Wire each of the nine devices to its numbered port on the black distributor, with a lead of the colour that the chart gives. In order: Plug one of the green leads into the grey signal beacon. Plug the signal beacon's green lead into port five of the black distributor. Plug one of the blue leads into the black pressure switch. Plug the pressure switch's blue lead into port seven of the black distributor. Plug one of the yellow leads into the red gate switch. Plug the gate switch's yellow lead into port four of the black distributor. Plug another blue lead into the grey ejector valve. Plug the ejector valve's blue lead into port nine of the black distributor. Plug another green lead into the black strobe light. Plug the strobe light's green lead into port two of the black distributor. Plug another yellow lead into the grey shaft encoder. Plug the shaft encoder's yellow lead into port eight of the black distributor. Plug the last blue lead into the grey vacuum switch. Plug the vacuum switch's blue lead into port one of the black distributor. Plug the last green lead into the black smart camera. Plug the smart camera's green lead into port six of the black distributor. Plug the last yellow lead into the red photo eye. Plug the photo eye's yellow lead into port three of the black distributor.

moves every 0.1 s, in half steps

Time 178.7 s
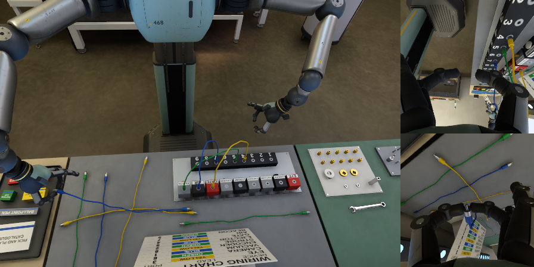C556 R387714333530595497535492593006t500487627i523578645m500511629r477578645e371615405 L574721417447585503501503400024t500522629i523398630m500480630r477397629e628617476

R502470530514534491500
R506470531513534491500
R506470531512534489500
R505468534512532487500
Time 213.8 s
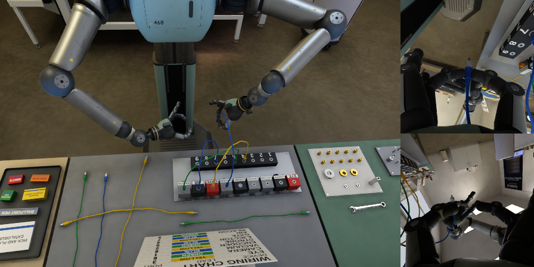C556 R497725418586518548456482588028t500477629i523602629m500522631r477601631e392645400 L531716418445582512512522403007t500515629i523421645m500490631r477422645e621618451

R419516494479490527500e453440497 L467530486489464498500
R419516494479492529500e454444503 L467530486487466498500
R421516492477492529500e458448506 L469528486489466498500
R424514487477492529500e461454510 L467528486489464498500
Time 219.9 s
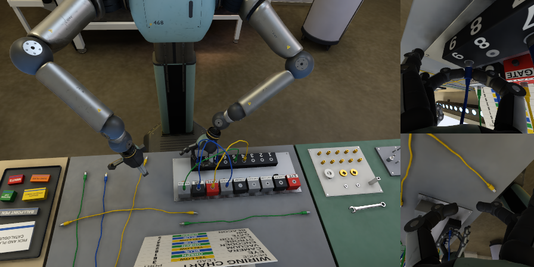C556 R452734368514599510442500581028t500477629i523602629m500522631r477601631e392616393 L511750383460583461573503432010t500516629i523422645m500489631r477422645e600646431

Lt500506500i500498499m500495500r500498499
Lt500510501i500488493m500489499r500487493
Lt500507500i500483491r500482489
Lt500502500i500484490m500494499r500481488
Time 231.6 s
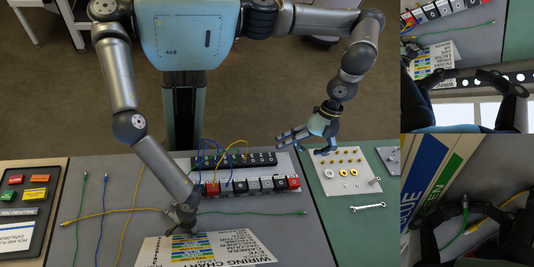C556 R498764317496600504425494566006t500485627i523599633m500508628r477595636e459642354 L599672352491594467597500475024t500522629i523398629m500480630r477397629e642609438

R497482505t500515492i500494505r500493504
R491474506t500516491i500494505m500475482r500494504
R481468508i500493505r500493504
R475460509i500493504r500493504e460476482
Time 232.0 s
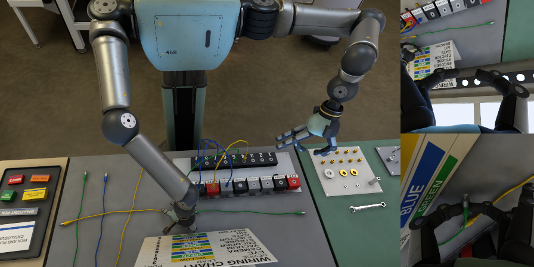C556 R496758319496600503425495566005t500485627i523591639m500508630r477587641e454637351 L599672352491594467597501475024t500522629i523398629m500480630r477397629e642609438

R473462509i500496503
R481476506i500496502r500496502
R493490504i500495503r500496502
R498498502i500498501
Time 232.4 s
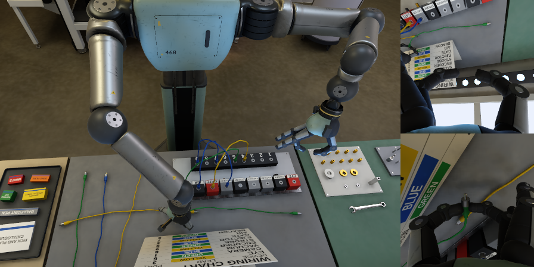C556 R493754319496600503425495566005t500485627i523585642m500508630r477581644e447634349 L599672352491594467597500475024t500522629i523398629m500480630r477397629e642609438

Ri500497501r500497501
hold
R492498502
R466498503i500496502r500499500
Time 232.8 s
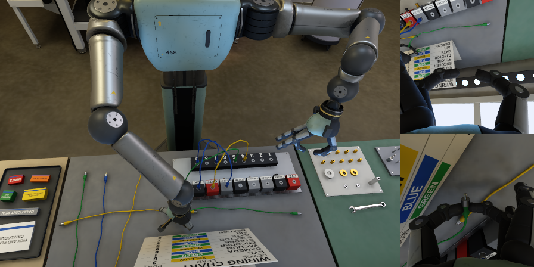C556 R492754319496600504425495566005t500485627i523583643m500508630r477578645e447634349 L599672352491594467597501475024t500522629i523398629m500480630r477397629e642609438

R439498502i500495502
R427498502500504500500
R425498501500508500500
R422500497502518500500
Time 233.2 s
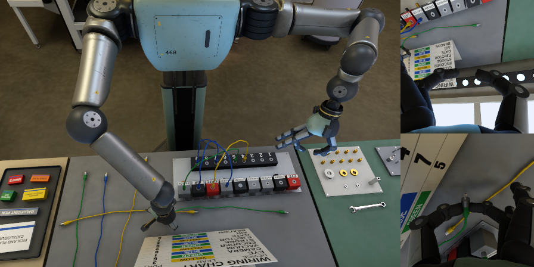C556 R476754319496600504428494569005t500485627i523578645m500508630r477577645e435632348 L599672352491594467597500474024t500522629i523398629m500480630r477397629e642609438

R419502494502528502500
R417504494502534502500
R417504494502536502500
R415504493504538501500
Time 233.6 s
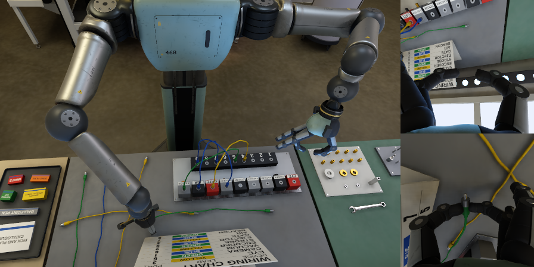C556 R459755318496600507448492585005t500485627i523578645m500508630r477577645e422632349 L599672352491594467597501475024t500522629i523398629m500480630r477397629e642609438

R415504493504536501500
R415504495502536502500
R415504495502536502500
R419504494502534502500
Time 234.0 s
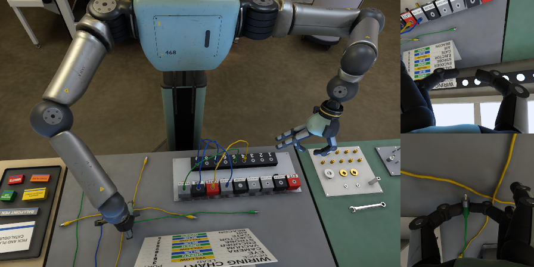C556 R441756316498599510474490596005t500485627i523578645m500508630r477577645e411634352 L599672352491594467597500475024t500522629i523398629m500480630r477397629e642609438

R423508493502532502500
R438520496502518502500
R453530497500508500500
R473530499
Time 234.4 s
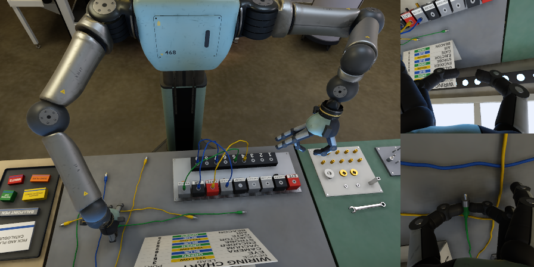C556 R428761315499599511486489598005t500486627i523578645m500508630r477577645e406637355 L599672352491594467597500475024t500522629i523398629m500480630r477397629e642609438

R488526502t500512493m500480486
R496514503t500504498m500492496
Rt500499500m500499500
Rm500501500
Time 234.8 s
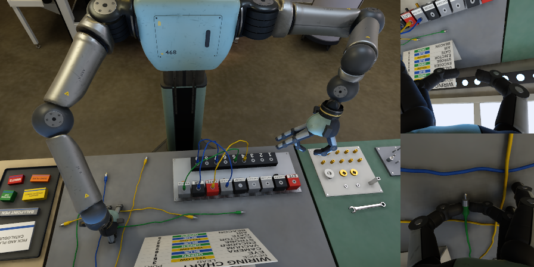C556 R428763314498599512486488598008t500484628i523579644m500509631r477579644e408639355 L599672352491594467597501475024t500522629i523398629m500480630r477397629e642609438

Rt500499499
Rm500500499
Rt500497499i500500501m500502499r500501500
Rt500493501i500505497m500509499r500508496
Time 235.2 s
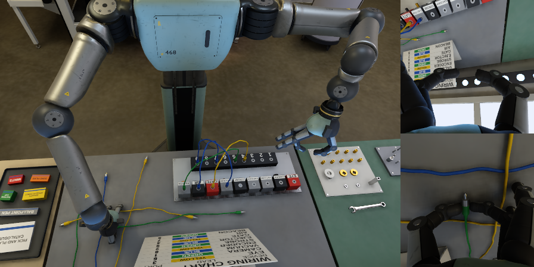C556 R428763314498599512486487598011t500482627i523580644m500511630r477579644e408639355 L599672352491594467597501475024t500522629i523398629m500480630r477397629e642609438

Rt500489501i500512494m500514499r500513493
Rt500493501i500516490m500510500r500515491
Ri500521485m500505501r500518487
Rt500497503i500514489r500513491
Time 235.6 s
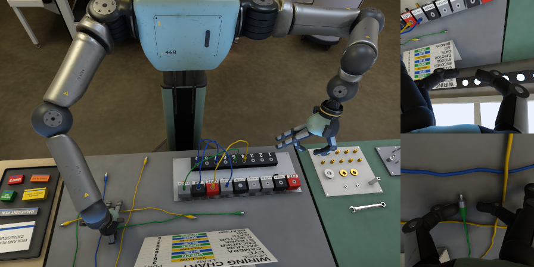C556 R428763315498599511486489598028t500477627i523597633m500522630r477597634e407639356 L599672352491594467597500475024t500522629i523398629m500480630r477397629e642609438

Rt500497503i500508493r500507494
Rt500497503r500503498
Rr500501499
Rt500496503i500500501
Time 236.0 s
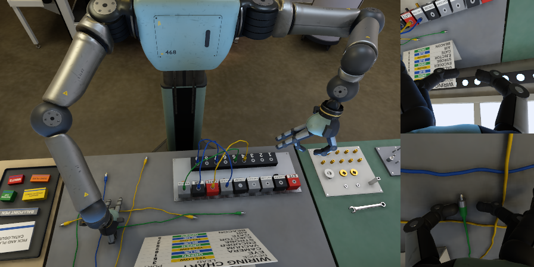C556 R428763315498599511486489598028t500476628i523602629m500522631r477603629e407639356 L599672352491594467597500475024t500522629i523398629m500480630r477397629e642609438

hold
R498502500t500496504i500501500r500502498
R497504495498500500500
R492504489494500499500t500496504
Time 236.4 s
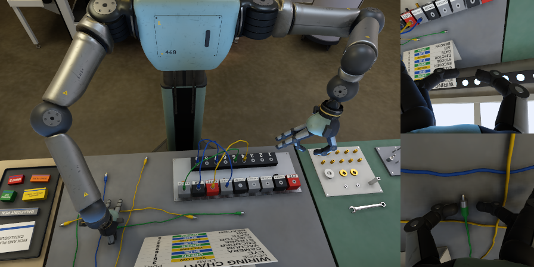C556 R428763314499600509486491599028t500477628i523603629m500522631r477600631e407639356 L599672352491594467597500475024t500522629i523398629m500480630r477397629e642609438

R486506493494500499500t500495504
R483506497494500499500
R486508501t500499502m500498500r500502498
Rt500504501m500495500
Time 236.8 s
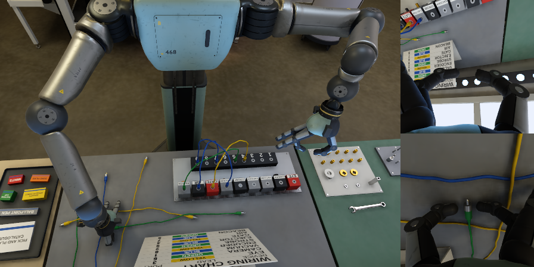C556 R426763312499600505485495599027t500476629i523603629m500521631r477601631e404638357 L599672352491594467597501475024t500522629i523398629m500480630r477397629e642609438

Rt500504500m500495500
R495506505m500495500
Rt500503501m500495500
Rt500502501m500495500
